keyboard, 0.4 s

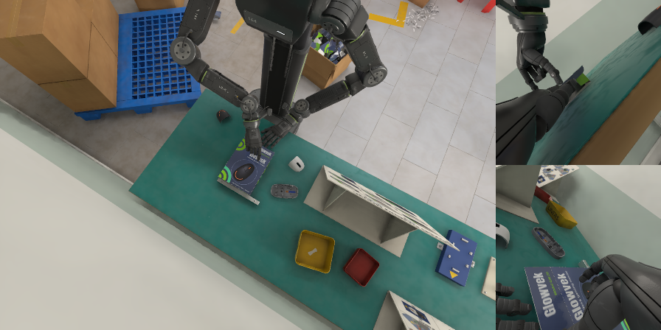R 32 931 355, 3 97 -25, 12 -25 -96, 48, tips 13 -2 104, 12 81 105, 6 36 63, -9 34 56, -18 33 51. L 97 1022 446, -40 85 -35, 64 53 56, 25, tips 47 -87 62, 23 -121 81, 4 -128 87, -15 -121 82, -33 -103 72. Base. Camera 1776, -1 95 30, 100 1 0

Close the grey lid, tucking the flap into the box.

R> a1 f13 s2 x1 L> d1 f4 s4 i6 l7 z3 middle 0 -4 -6
